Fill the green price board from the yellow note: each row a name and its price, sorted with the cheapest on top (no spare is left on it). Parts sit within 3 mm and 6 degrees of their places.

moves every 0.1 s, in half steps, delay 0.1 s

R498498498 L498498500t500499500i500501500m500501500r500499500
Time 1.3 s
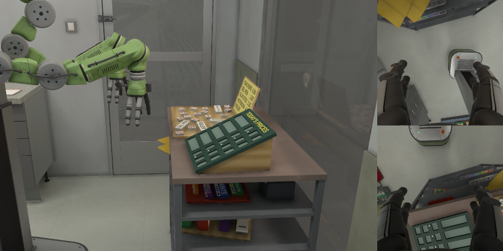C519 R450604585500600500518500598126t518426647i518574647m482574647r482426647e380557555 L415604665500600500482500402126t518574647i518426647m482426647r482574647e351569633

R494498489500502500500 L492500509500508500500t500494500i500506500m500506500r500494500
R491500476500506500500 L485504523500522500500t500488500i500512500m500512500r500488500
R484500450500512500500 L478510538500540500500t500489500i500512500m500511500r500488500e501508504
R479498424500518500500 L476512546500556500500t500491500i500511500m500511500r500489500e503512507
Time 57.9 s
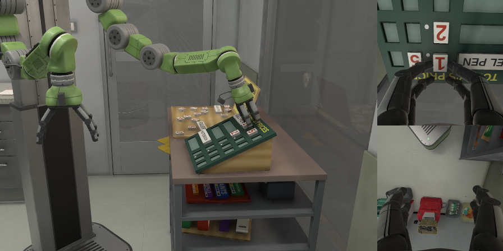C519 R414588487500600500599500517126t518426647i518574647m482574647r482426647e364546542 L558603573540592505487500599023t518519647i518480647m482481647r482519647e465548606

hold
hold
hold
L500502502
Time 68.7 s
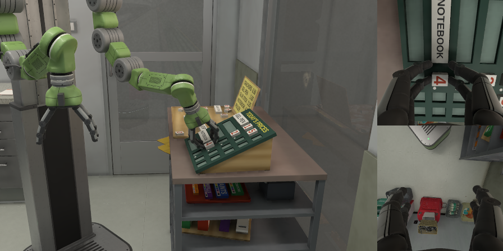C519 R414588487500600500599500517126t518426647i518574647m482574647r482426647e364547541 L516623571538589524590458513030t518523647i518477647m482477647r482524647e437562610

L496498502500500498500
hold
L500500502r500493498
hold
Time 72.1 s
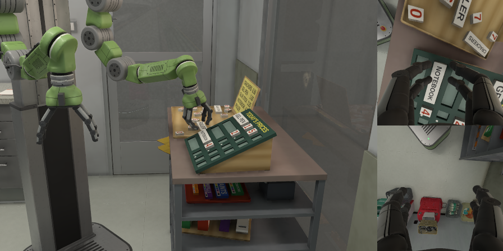C519 R414588487500600500599500517126t518426647i518574647m482574647r482426647e364547541 L510616607522595520587471541033t518525647i518476646m482476647r482525647e427564628

L492506614492472512500
L492506614494472514500
L492508614494472514500
L492508614494474514500
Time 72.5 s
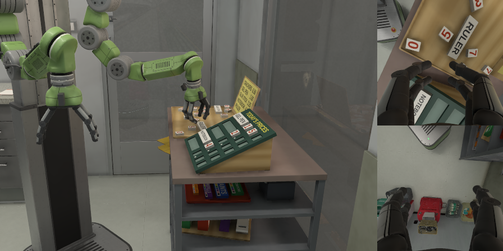C519 R414588487500600500599500517126t518426647i518574647m482574647r482426647e364547541 L508617630510598517579482559034t518525647i518475646m482475647r482525647e426564633

L492510614496474514500
L491510612496472514500
L493512612498472514500
L491512612498472514500
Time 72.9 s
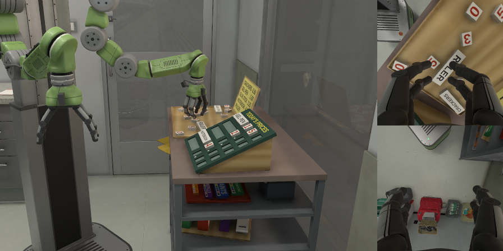C519 R414588487500600500599500517126t518426647i518574647m482574647r482426647e364547541 L506620653497599513567493574034t518525647i518475646m482475647r482525647e431562637

L491516604500476512500
L493520590500480510500
L494528566502486508500
L495532538502492504500
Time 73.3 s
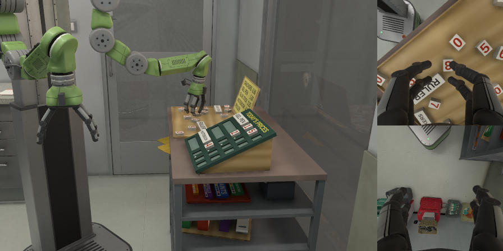C519 R414588487500600500599500517126t518426647i518574647m482574647r482426647e364547541 L505623675486599509554500584034t518525647i518475646m482475647r482525647e440560645

L496528514
L496514502
hold
hold
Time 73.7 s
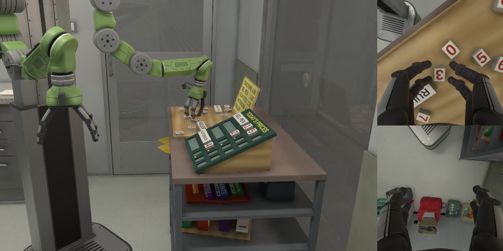C519 R414588487500600500599500517126t518426647i518574647m482574647r482426647e364547541 L504629680483598509551500586034t518525647i518475646m482475647r482525647e442561647

hold
L498516500
L498532500t500497500i500502500m500503500r500497500
L498528500t500495500i500505500m500505500r500495500
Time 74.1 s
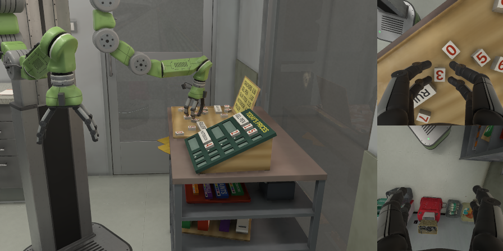C519 R414588487500600500599500517126t518426647i518574647m482574647r482426647e364547541 L504630680484598510551500586034t518525647i518475646m482475647r482525647e442561647

L500512500t500495500
Lt500497499i500504499m500504499r500496499
L496496498t500488496i500517494m500517494r500483494
L496486500t500480492i500527488m500528487r500471487
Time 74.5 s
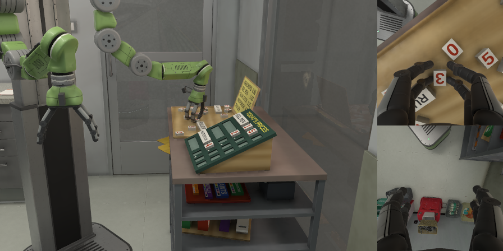C519 R414588487500600500599500517126t518426647i518574647m482574647r482426647e364547541 L504634680484598510551500586024t518520646i518480646m482479646r482521646e443562647

L496476500i500524489m500528487r500472487
L498462500t500510504i500487505m500499501r500501501
L498454500
L498468500i500486506
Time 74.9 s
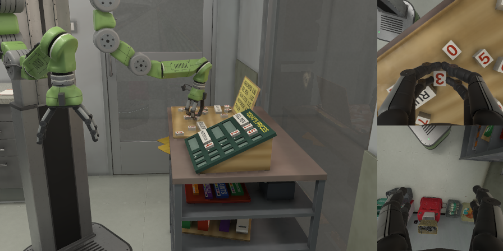C519 R414588487500600500599500517126t518426647i518574647m482574647r482426647e364547541 L504630680484598510551500586000t518509643i518495641m482481646r482519646e442561647

L498486500
hold
Lm500502500r500498500
L498498496
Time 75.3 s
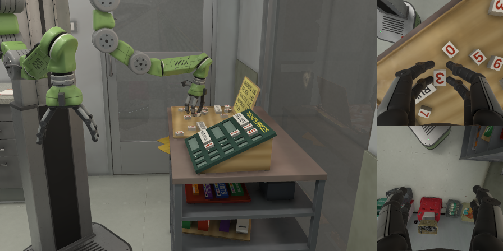C519 R414588487500600500599500517126t518426647i518574647m482574647r482426647e364547541 L504626680484598510551500586022t518519647i518481647m482479647r482521647e442560647

L501488474500496498500
L506476446500494496500m500503499
L509468418500488492500r500497499
L513466398500484490500
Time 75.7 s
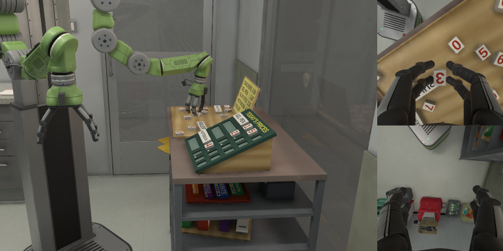C519 R414588487500600500599500517126t518426647i518574647m482574647r482426647e364547541 L506623673485598510548499587022t518519647i518481647m482480647r482521647e441560645

L515470389500480488500
L515474387500480486500m500503499r500497499
L514478385498480486500
L516480385498480486500
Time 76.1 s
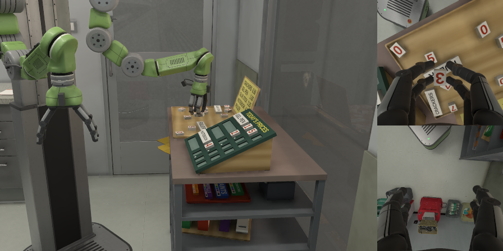C519 R414588487500600500599500517126t518426647i518574647m482574647r482426647e364547541 L509617650493599509536494593022t518519647i518481647m482480647r482520647e437562638

L516484385498480488500r500496499
L516486383498480486500m500504499
L514486383496480486500r500496498
L514486385496480486500
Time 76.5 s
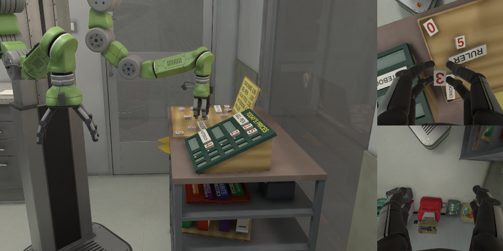C519 R414588487500600500599500517126t518426647i518574647m482574647r482426647e364547541 L513614626501600508522492597022t518519647i518481647m482480647r482520647e436563632

L514488383494480486500
L516490383494480486500r500496499
L516492385494480488500
L516492385494480488500
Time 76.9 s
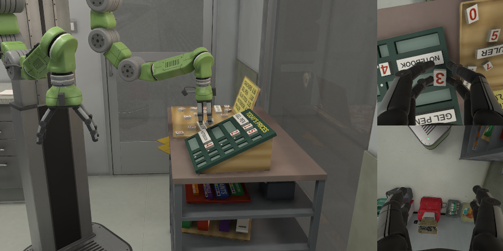C519 R414588487500600500599500517126t518426647i518574647m482574647r482426647e364547541 L517612602509599506507494600022t518519647i518481647m482480647r482520646e439564626

L518494385494480486500m500505499
L519498387494480486500m500505498r500495499
L519504397494484488500
L519510415494488490500
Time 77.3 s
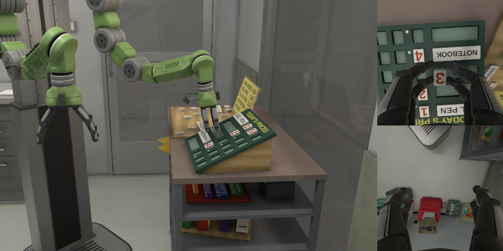C519 R414588487500600500599500517126t518426647i518574647m482574647r482426647e364547541 L521612578517598504492497600022t518519647i518481647m482480647r482520647e444563616

L520520447496492494500
L517528475
L512520496
Lm500505499r500494499
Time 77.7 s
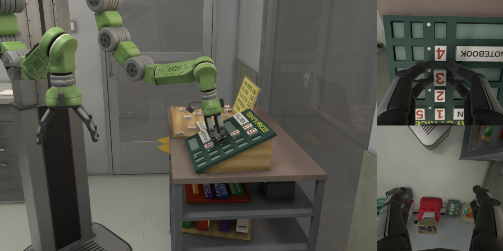C519 R414588486500600500599500517126t518426647i518574647m482574647r482426647e364547542 L525617568520598504487499599022t518519647i518481647m482480646r482520647e448560610

hold
hold
hold
L500504502
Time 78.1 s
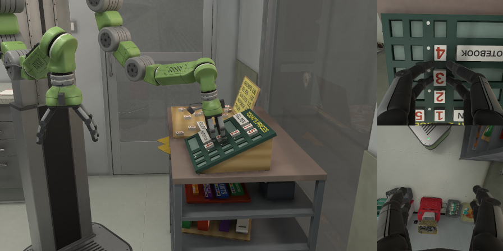C519 R414588487500600500599500517126t518426647i518574647m482574647r482426647e364547541 L525617568520598503487499599022t518519647i518481647m482480647r482520647e449561610

L504510502502500500500
L504510502m500506499r500494498
L504508502m500506498
hold
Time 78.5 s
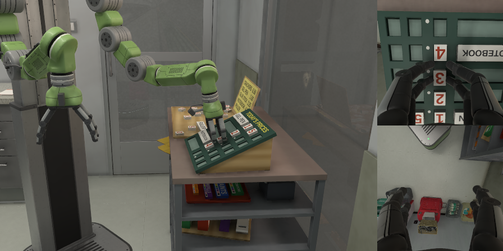C519 R414588487500600500599500517126t518426647i518574647m482574647r482426647e364547541 L526619568520598504487498599022t518519647i518481647m482480647r482519647e449560609

Lm500506498
hold
hold
L498498502m500507499
L498496502r500494498
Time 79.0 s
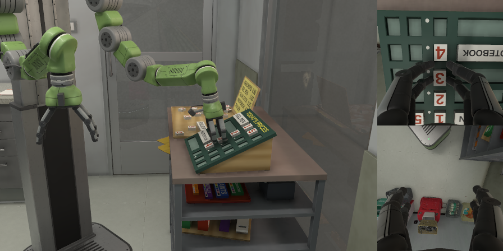C519 R414588487500600500599500517126t518426647i518574647m482574647r482426647e364547541 L526619568520598504487499599022t518519647i518481647m482480646r482519647e450560609

L498498502500500496500
L498500502500500492500m500507498
L498502502502500492500
hold
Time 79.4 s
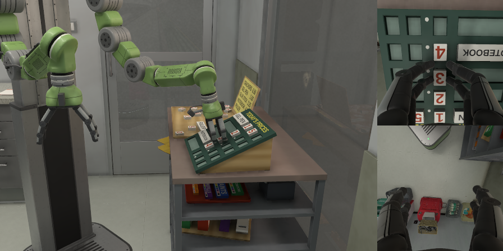C519 R414588487500600500599500517126t518426647i518574647m482574647r482426647e364547541 L526619569523597504487499599022t518519647i518481647m482480647r482520647e448561610

hold
hold
L500500502
Lm500507498
Lt500505500i500495500m500501498r500499498
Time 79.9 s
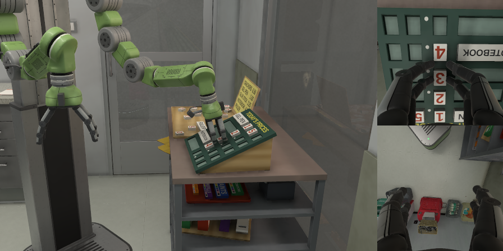C519 R414588486500600500599500517126t518426647i518574647m482574647r482426647e364547541 L526619568524597505487498599022t518519647i518481647m482481647r482520647e448562610

Lm500500498r500500498
Lm500500498r500500498
Li500498500m500499499r500501499
Lt500502500i500497500m500497500r500503500
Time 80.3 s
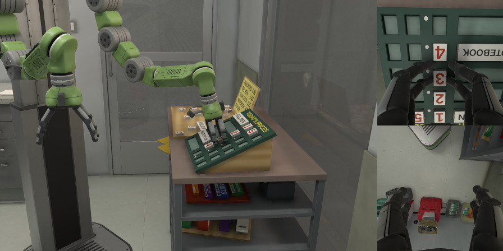C519 R414588487500600500599500517126t518426647i518574647m482574647r482426647e364547541 L526619569524597505487498599031t518524647i518477647m482479645r482521645e448562610

L496494500t500502500m500496501r500504501
L492488498m500496501r500504501
L488476498m500497501r500503501
L480470513500500502500t500499500i500501500m500499501r500501501
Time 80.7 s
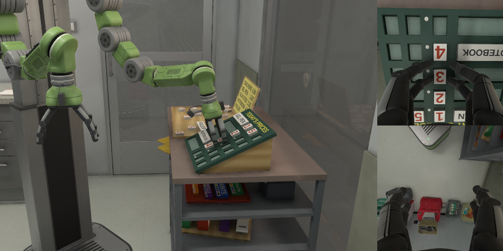C519 R414588487500600500599500517126t518426647i518574647m482574647r482426647e364547541 L526618568524597505487498599035t518526647i518474647m482476646r482524646e447562610

L471472539498500504500
L464484569498502510500
L463496593498504514500
L465506605501504518500
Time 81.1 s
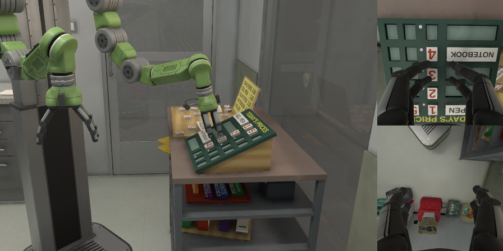C519 R414588486500600500599500517126t518426647i518574647m482574647r482426647e364547541 L521613575522598504488499599034t518525647i518475647m482475647r482526647e443564615

L465512609501504518500
L467512609499502518500
L467514609499502518500
L467514609501504518500
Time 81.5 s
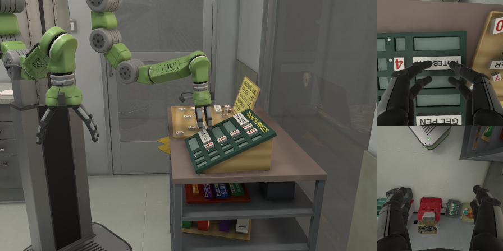C519 R414588487500600500599500517126t518426647i518574647m482574647r482426647e364547541 L514615597510599502491499600033t518525647i518475647m482475647r482525647e437566625

L465514609501504518500
L465512609499504518500
L465514609499504518500
L465516609501504518500e497486524
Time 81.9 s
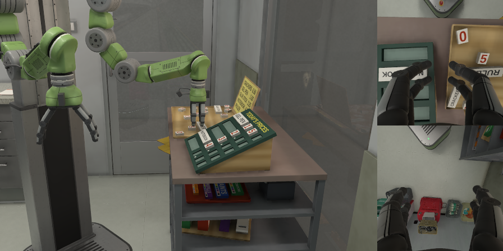C519 R414588487500600500599500517126t518426647i518574647m482574647r482426647e364547541 L507618619498600500494499600033t518525647i518475647m482475647r482525647e433567631

L465518607501504518500
L469520599498504516500
L473526587498502514500
L480530563500502510500
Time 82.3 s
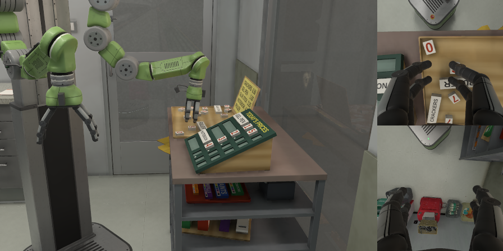C519 R414588487500600500599500517126t518426647i518574647m482574647r482426647e364546541 L500622640486599499496500600033t518525647i518475647m482475647r482525647e432565636

L487536534502502506500
L494530512
L498514504
L498502500
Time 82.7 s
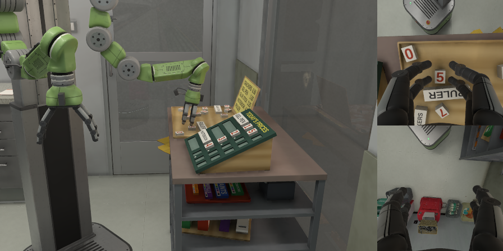C519 R414588487500600500599500517126t518426647i518574647m482574647r482426647e364546541 L497628649481598499498500600033t518525647i518475647m482475647r482525647e433565638

hold
hold
L498516500
L498532500t500497500i500503500m500503500r500497500
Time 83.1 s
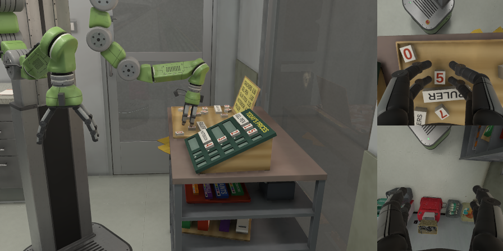C519 R414588487500600500599500517126t518426647i518574647m482574647r482426647e364546541 L497629649481598500498500600033t518525647i518475647m482475647r482525647e433566638

L498528500t500495500i500505500m500505500r500495500
L498512502i500505500m500505500r500495500
Lt500496499i500506499m500506499r500495499
L496498500t500488496i500518494m500518494r500482494
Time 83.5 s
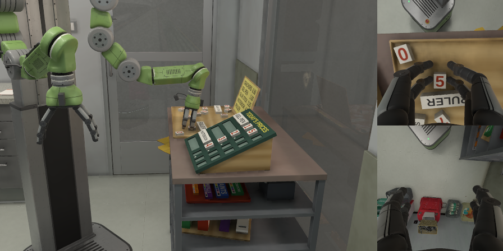C519 R414588487500600500599500517126t518426647i518574647m482574647r482426647e364546541 L497634649481598500498500600025t518520647i518479647m482479647r482522647e433567638

L498488500t500499500i500501500m500501500r500498500
L498476500t500503501i500496501
L498462500
L498456500
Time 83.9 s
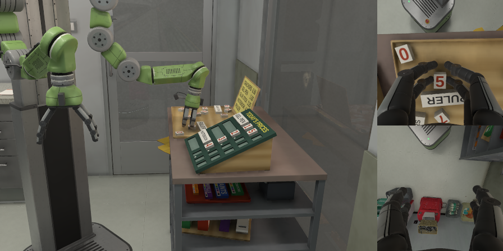C519 R414588487500600500599500517126t518426647i518574647m482574647r482426647e364546541 L497632649481598500497500600016t518517646i518485646m482480647r482520647e433566638

L498466500m500502500
Lr500498500
hold
Lm500503499r500497499
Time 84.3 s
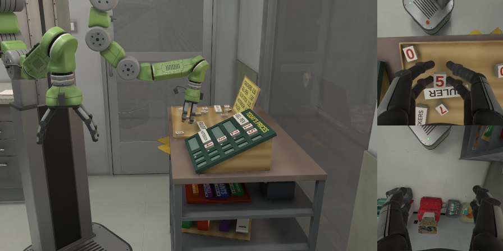C519 R414588487500600500599500517126t518426647i518574647m482574647r482426647e364546541 L497626649481598500498500600021t518519646i518481646m482479647r482521647e432565638

L500498498
L501490480498510498500
L503482458496524494500m500503499r500497499
L502478444494540490500
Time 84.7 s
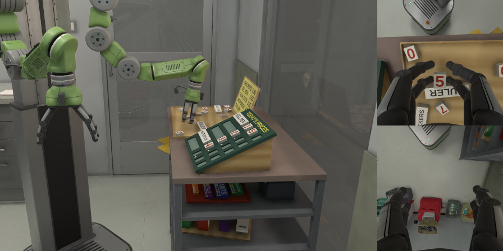C519 R414588487500600500599500517126t518426647i518574647m482574647r482426647e364546541 L498625647481598500500500600022t518519646i518481646m482480647r482520647e432565638

L502480438494554486500r500496499
L502482432493564482500
L502484428495570482500m500504499
L504486424497572482500
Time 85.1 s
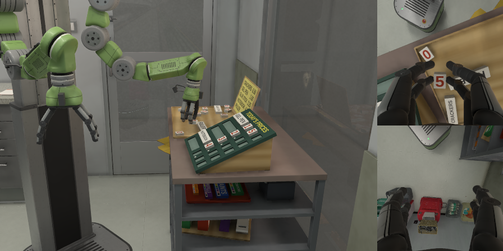C519 R414588487500600500599500517126t518426647i518574647m482574647r482426647e364546541 L499621635491600501535502594022t518519646i518481646m482480647r482520647e428565635

L506488424499572482500
L506490426501570482500m500504498
L504492426503570484500
L504494426507570484500m500504498
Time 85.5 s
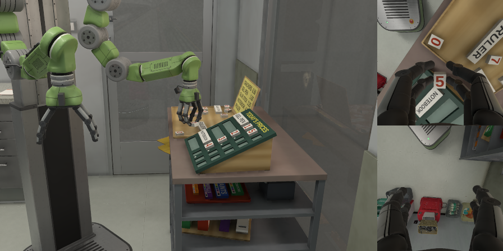C519 R414588487500600500599500517126t518426647i518574647m482574647r482426647e364546541 L501619619504600503576495565022t518519646i518481646m482480647r482520647e423566633

L504494424509572484500r500495499
L504496424511572484500
L504496426511570484500m500505499
L504498426515568484500r500495498
